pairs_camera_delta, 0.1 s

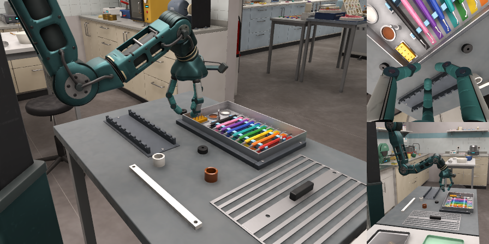R 16 -37 867, 0 91 41, -53 34 -78, 37, tips 0 -27 153, 23 13 152, -23 14 153. Base. Camera 402, -2 -91 -42

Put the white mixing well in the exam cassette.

position x=-21 y=+21 z=-45 rotation rx=+0.3 ry=+6.2 rz=+2.5 grip=+1 thumb thumb_x=+0 thumb_y=+0 thumb_z=+0 index index_x=+1 index_y=+0 index_z=+0 middle middle_x=-1 middle_y=+0 middle_z=+0 | base forward=+0 left=+0 turn_left=+0.0
